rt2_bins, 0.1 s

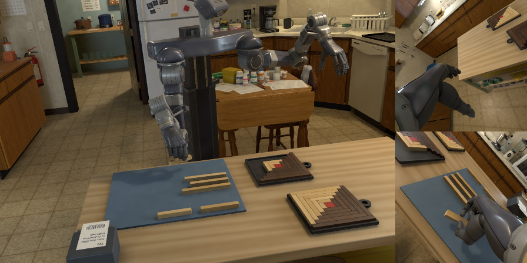R 404 -326 55, -2 4 -100, 100 5 -2, 4, tips 18 33 107, 18 59 108, 6 44 66, -10 41 59, -22 40 54. L 393 432 284, 0 0 -100, -100 0 0, 96, tips 15 12 123, 21 -106 124, 4 -106 125, -13 -107 122, -28 -104 102. Base. Camera 1614 -761 696, -85 36 -38, 42 90 -8

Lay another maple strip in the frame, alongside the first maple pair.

0 140 144 129 128 129 149 254 128 128 128 128 128 128 128 128 128 128 128 128 128 128 128 128 128 128 128 128 128 0 128 128 128 128 128 128 128 128 128 128 128 128 128 128 128 128 128 128
